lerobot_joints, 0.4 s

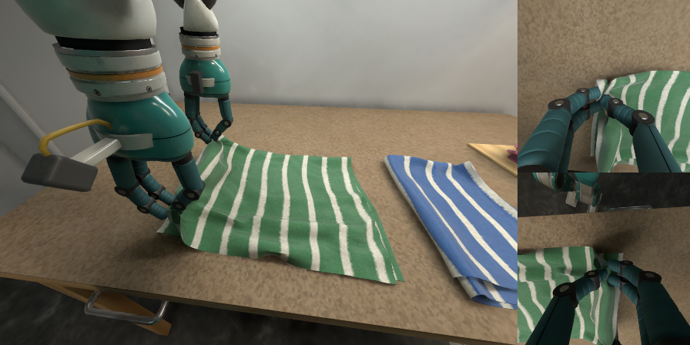R joints 94 -5 -81 81 82 -79 -9, 250 222 868, -2 7 -100, -41 91 7, 0, tips 0 -3 146, 12 12 148, -12 12 147. L joints 88 74 -99 109 -93 66 -13, 425 313 870, 2 9 -100, 40 -91 -7, 0, tips 0 3 145, 12 -10 148, -12 -9 148. Torso joints 487. Base. Head 31 40. Camera 181 44 1053, 65 40 -64, 52 -85 0
{"right_j1.pos": 93.9, "right_j2.pos": -5.4, "right_j3.pos": -81.2, "right_j4.pos": 81.3, "right_j5.pos": 81.8, "right_j6.pos": -78.8, "right_j7.pos": -8.8, "right_grip.pos": 0, "right_thumb_x.pos": 0.0, "right_thumb_y.pos": -3.4, "right_thumb_z.pos": 145.8, "right_index_x.pos": 11.5, "right_index_y.pos": 12.2, "right_index_z.pos": 147.6, "right_middle_x.pos": -11.5, "right_middle_y.pos": 12.1, "right_middle_z.pos": 147.1, "left_j1.pos": 88.3, "left_j2.pos": 73.9, "left_j3.pos": -98.7, "left_j4.pos": 108.5, "left_j5.pos": -93.0, "left_j6.pos": 66.3, "left_j7.pos": -13.1, "left_grip.pos": 0, "left_thumb_x.pos": 0.0, "left_thumb_y.pos": 2.9, "left_thumb_z.pos": 145.3, "left_index_x.pos": 11.5, "left_index_y.pos": -10.0, "left_index_z.pos": 147.6, "left_middle_x.pos": -11.5, "left_middle_y.pos": -9.2, "left_middle_z.pos": 147.6, "t1.pos": 486.7, "forward.pos": 0.0, "left.pos": 0.0, "turn_left.pos": 0.0, "pan.pos": 31.4, "tilt.pos": 40.1}

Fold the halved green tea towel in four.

{"right_j1.pos": 92.8, "right_j2.pos": -8.3, "right_j3.pos": -83.8, "right_j4.pos": 77.3, "right_j5.pos": 80.4, "right_j6.pos": -78.6, "right_j7.pos": -9.7, "right_grip.pos": 0, "right_thumb_x.pos": 0.0, "right_thumb_y.pos": 14.3, "right_thumb_z.pos": 136.1, "right_index_x.pos": 11.5, "right_index_y.pos": -4.1, "right_index_z.pos": 140.8, "right_middle_x.pos": -11.5, "right_middle_y.pos": -2.4, "right_middle_z.pos": 141.2, "left_j1.pos": 84.9, "left_j2.pos": 74.5, "left_j3.pos": -98.8, "left_j4.pos": 107.6, "left_j5.pos": -93.8, "left_j6.pos": 62.0, "left_j7.pos": -14.8, "left_grip.pos": 0, "left_thumb_x.pos": 0.0, "left_thumb_y.pos": -14.0, "left_thumb_z.pos": 136.0, "left_index_x.pos": 11.5, "left_index_y.pos": 5.1, "left_index_z.pos": 140.5, "left_middle_x.pos": -11.5, "left_middle_y.pos": 7.1, "left_middle_z.pos": 140.0, "t1.pos": 486.7, "forward.pos": 0.0, "left.pos": 0.0, "turn_left.pos": 0.0, "pan.pos": 31.4, "tilt.pos": 40.1}
